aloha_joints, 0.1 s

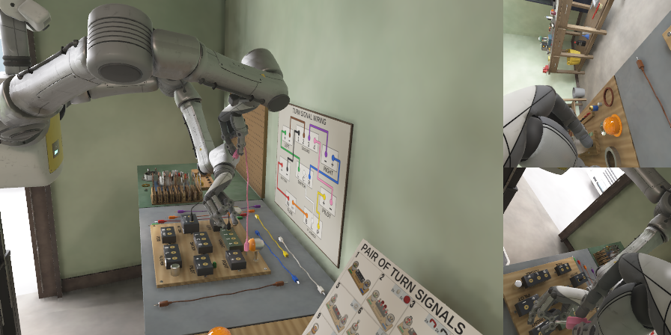R joints 106 74 -112 88 -25 68 71, 595 -239 445, 19 9 -98, -44 90 0, 0, tips 17 40 134, 23 62 136, 7 48 68, -11 46 60. L joints 100 21 -131 88 46 34 -19, 594 -161 207, 36 -61 -71, 86 51 0, 13, tips 15 -30 134, 17 -71 136, 7 -47 80, -11 -43 71. Torso joints 885. Base. Camera 337 -1220 680, 28 92 -27, 96 -28 3
[1.752, 0.371, -2.287, 1.528, 0.799, 0.585, -0.335, 0.13, 0.015, -0.030, 0.134, 0.017, -0.071, 0.136, 0.007, -0.047, 0.080, -0.011, -0.043, 0.071, 1.847, 1.293, -1.956, 1.535, -0.436, 1.183, 1.244, 0.00, 0.017, 0.040, 0.134, 0.023, 0.062, 0.136, 0.007, 0.048, 0.068, -0.011, 0.046, 0.060, 0.885, 0.000, 0.000, 0.000]

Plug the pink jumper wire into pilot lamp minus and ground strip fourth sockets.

[1.749, 0.367, -2.284, 1.521, 0.796, 0.583, -0.331, 0.13, 0.016, -0.029, 0.135, 0.017, -0.071, 0.136, 0.007, -0.047, 0.080, -0.011, -0.043, 0.071, 1.859, 1.331, -1.944, 1.603, -0.448, 1.164, 1.252, 0.00, 0.020, 0.060, 0.127, 0.021, 0.041, 0.127, 0.007, 0.048, 0.068, -0.011, 0.046, 0.060, 0.885, 0.000, 0.000, 0.000]
